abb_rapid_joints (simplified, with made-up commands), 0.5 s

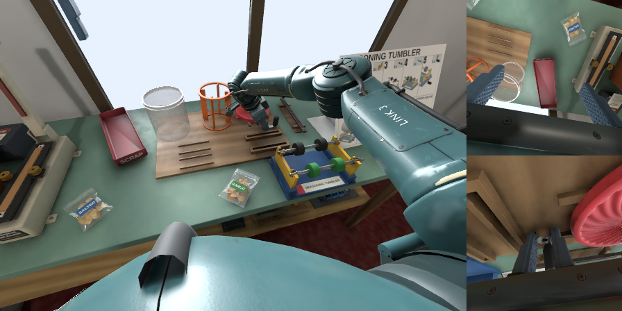R joints 89 14 -121 45 -95 82 -58, 618 -282 28, 2 -50 -87, 100 3 0, 21. L joints 140 24 -123 69 -46 99 -145, 495 184 395, 0 0 -100, 0 100 0, 110. Torso joints 353. Base. Head -15 48. Camera 105 -20 479, 65 -17 -74, -26 -97 0
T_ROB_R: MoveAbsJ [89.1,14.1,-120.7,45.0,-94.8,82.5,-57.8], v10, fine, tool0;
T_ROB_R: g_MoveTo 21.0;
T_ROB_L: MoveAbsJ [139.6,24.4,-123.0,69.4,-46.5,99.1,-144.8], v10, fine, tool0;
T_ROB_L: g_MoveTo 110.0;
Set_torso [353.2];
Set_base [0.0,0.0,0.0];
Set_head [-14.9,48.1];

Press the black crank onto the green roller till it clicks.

T_ROB_R: MoveAbsJ [96.7,19.5,-118.8,55.1,-92.8,87.3,-58.6], v150, fine, tool0;
T_ROB_R: g_MoveTo 0.1;
T_ROB_L: MoveAbsJ [140.4,23.8,-125.0,69.3,-45.0,98.4,-130.4], v20, fine, tool0;
Set_base [0.0,-0.1,0.0];
